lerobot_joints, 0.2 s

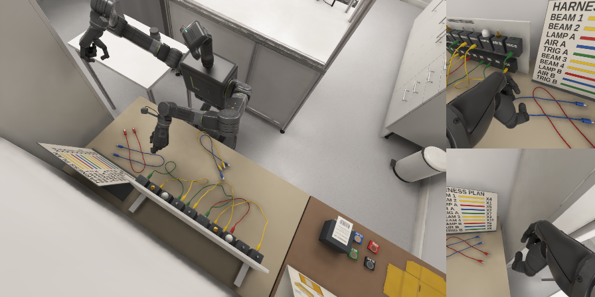R joints 155 60 -86 97 -88 111 -107, 425 -337 402, 16 23 -96, 82 -57 0, 13, tips 17 27 106, 17 66 108, 6 44 74, -10 40 66, -21 39 59. L joints 127 15 -107 106 -114 80 -33, 553 -22 128, 33 -41 -85, -75 -66 3, 12, tips 17 -28 106, 17 -66 108, 6 -43 74, -10 -40 66, -22 -39 59. Torso joints 172. Base. Camera 819 459 1105, -42 -15 -89, -51 86 9
{"right_j1.pos": 154.7, "right_j2.pos": 60.0, "right_j3.pos": -86.5, "right_j4.pos": 96.9, "right_j5.pos": -88.0, "right_j6.pos": 111.4, "right_j7.pos": -107.2, "right_grip.pos": 13, "right_thumb_x.pos": 17.4, "right_thumb_y.pos": 27.2, "right_thumb_z.pos": 106.1, "right_index_x.pos": 17.3, "right_index_y.pos": 66.3, "right_index_z.pos": 107.9, "right_middle_x.pos": 6.2, "right_middle_y.pos": 43.6, "right_middle_z.pos": 74.3, "right_ring_x.pos": -10.3, "right_ring_y.pos": 40.2, "right_ring_z.pos": 65.8, "right_little_x.pos": -21.4, "right_little_y.pos": 39.1, "right_little_z.pos": 59.4, "left_j1.pos": 126.9, "left_j2.pos": 15.1, "left_j3.pos": -106.5, "left_j4.pos": 105.8, "left_j5.pos": -113.6, "left_j6.pos": 79.6, "left_j7.pos": -32.6, "left_grip.pos": 13, "left_thumb_x.pos": 17.3, "left_thumb_y.pos": -27.6, "left_thumb_z.pos": 106.1, "left_index_x.pos": 17.3, "left_index_y.pos": -66.4, "left_index_z.pos": 107.5, "left_middle_x.pos": 6.5, "left_middle_y.pos": -43.4, "left_middle_z.pos": 74.3, "left_ring_x.pos": -9.8, "left_ring_y.pos": -39.8, "left_ring_z.pos": 66.1, "left_little_x.pos": -21.6, "left_little_y.pos": -39.5, "left_little_z.pos": 59.0, "t1.pos": 171.9, "forward.pos": 0.0, "left.pos": 0.0, "turn_left.pos": 0.0}

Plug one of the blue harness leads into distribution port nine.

{"right_j1.pos": 154.2, "right_j2.pos": 60.2, "right_j3.pos": -86.6, "right_j4.pos": 97.4, "right_j5.pos": -88.0, "right_j6.pos": 111.0, "right_j7.pos": -106.9, "right_grip.pos": 13, "right_thumb_x.pos": 17.5, "right_thumb_y.pos": 26.8, "right_thumb_z.pos": 105.9, "right_index_x.pos": 17.1, "right_index_y.pos": 65.9, "right_index_z.pos": 107.9, "right_middle_x.pos": 6.2, "right_middle_y.pos": 44.0, "right_middle_z.pos": 73.8, "right_ring_x.pos": -10.4, "right_ring_y.pos": 40.1, "right_ring_z.pos": 65.7, "right_little_x.pos": -21.1, "right_little_y.pos": 39.1, "right_little_z.pos": 59.4, "left_j1.pos": 123.5, "left_j2.pos": 8.8, "left_j3.pos": -106.9, "left_j4.pos": 98.6, "left_j5.pos": -116.5, "left_j6.pos": 72.5, "left_j7.pos": -38.5, "left_grip.pos": 13, "left_thumb_x.pos": 16.7, "left_thumb_y.pos": -27.9, "left_thumb_z.pos": 106.0, "left_index_x.pos": 17.3, "left_index_y.pos": -66.8, "left_index_z.pos": 107.6, "left_middle_x.pos": 5.7, "left_middle_y.pos": -43.2, "left_middle_z.pos": 74.3, "left_ring_x.pos": -9.8, "left_ring_y.pos": -39.8, "left_ring_z.pos": 66.1, "left_little_x.pos": -21.4, "left_little_y.pos": -39.4, "left_little_z.pos": 58.7, "t1.pos": 174.5, "forward.pos": 0.1, "left.pos": 0.0, "turn_left.pos": 0.0}
